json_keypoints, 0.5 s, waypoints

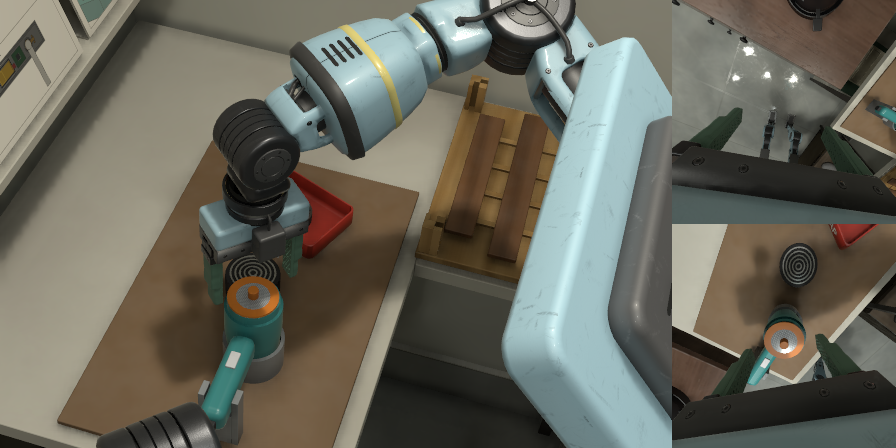R 520 -361 167, 0 1 -100, -85 -52 -1, 84. L 540 92 296, 0 0 -100, 0 -100 0, 110. Base. Camera 454 472 1151, -2 -69 -73, -100 -4 7
{"right": {"points": [519.6, -361.8, 287.0, 564.4, -333.8, 167.2, 475.5, -388.3, 166.7]}, "left": {"points": [540.2, 92.0, 416.4, 540.3, 26.9, 296.5, 540.2, 156.9, 296.4]}, "base": [0.0, 0.0, 0.000]}

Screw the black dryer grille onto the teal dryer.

{"right": {"points": [523.2, -434.3, 271.7, 572.2, -411.5, 152.1, 475.4, -455.7, 151.3]}, "left": {"points": [540.2, 91.9, 416.4, 540.2, 26.8, 296.5, 540.1, 156.8, 296.4]}, "base": [-0.3, -0.1, 0.000]}
